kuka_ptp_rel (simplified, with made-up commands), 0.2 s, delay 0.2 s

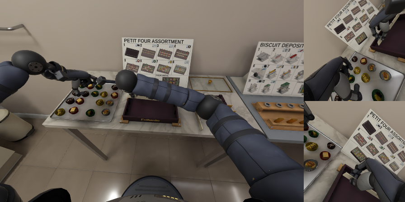R joints 71 -1 -72 93 29 -102 80, 531 117 79, 7 4 -100, 100 -4 7, 0, tips 16 40 124, 24 53 126, 7 54 125, -10 43 56, -22 42 51. L joints 63 75 -50 112 84 -68 7, 511 332 122, 0 0 -100, -89 45 0, 29, tips 16 -16 107, 16 -77 108, 6 -44 74, -10 -40 66, -21 -39 60. Torso joints 624. Base. Head 2 48. Camera 129 4 484, 67 3 -74, 4 -100 0

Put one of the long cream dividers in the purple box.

L: PTP_REL {A1 0.02, A2 -0.06, A3 -0.01, A4 -0.01, A5 -0.04, A6 -0.05, A7 0.03}
L: GRIP(28.7)
